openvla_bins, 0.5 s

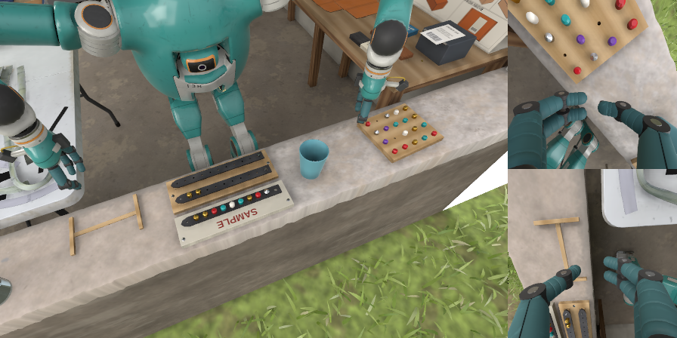R -433 18 693, 6 56 83, -35 -76 54, 33, tips 0 -25 145, 12 24 146, -12 24 147. L 306 -155 818, 5 56 82, -29 80 -53, 13, tips 0 16 129, 12 -15 131, -12 -15 131. Base. Camera 679, -5 -57 -82

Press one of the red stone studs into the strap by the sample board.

128 128 128 128 128 128 66 128 128 128 128 128 128 128 128 128 158 129 152 128 128 129 27 128 128 128 128 128 128 128 128 128 128 128 128
